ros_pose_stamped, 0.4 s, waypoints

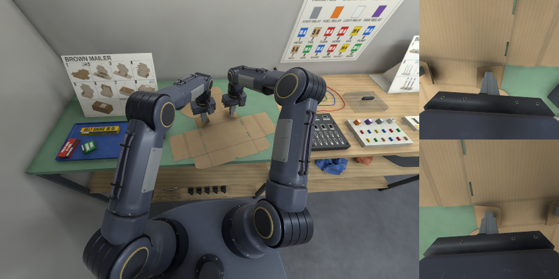R 605 -222 36, 0 0 -100, -17 99 0, 0. L 580 -67 37, 0 0 -100, -17 99 0, 0. Base. Head -9 56. Camera 46 -13 652, 55 -9 -83, -16 -99 0
right_pose: {position: {x: 0.6049, y: -0.2220, z: 0.0362}, orientation: {x: 0.083, y: -0.997, z: 0.001, w: 0.001}}
right_gripper: {position: 0.0000}
left_pose: {position: {x: 0.5798, y: -0.0667, z: 0.0373}, orientation: {x: -0.084, y: 0.996, z: 0.000, w: 0.001}}
left_gripper: {position: 0.0000}
base: {forward: 0.0000, left: 0.0000, turn_left: 0.000}
head: {pan: -0.158, tilt: 0.979}

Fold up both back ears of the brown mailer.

right_pose: {position: {x: 0.5509, y: -0.2792, z: 0.0697}, orientation: {x: 0.083, y: -0.997, z: 0.001, w: 0.001}}
right_gripper: {position: 0.0002}
left_pose: {position: {x: 0.5093, y: -0.0302, z: 0.0710}, orientation: {x: -0.084, y: 0.996, z: 0.000, w: 0.002}}
head: {pan: -0.160, tilt: 0.978}
